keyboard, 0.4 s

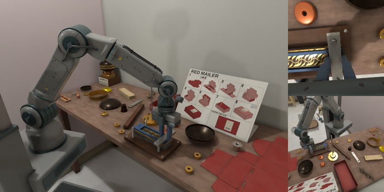R 76 461 624, -1 100 0, 74 1 -67, 24. Base. Camera 528, -1 40 92, 100 3 0

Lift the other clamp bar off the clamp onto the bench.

> d12 r37 s13 q1 x24
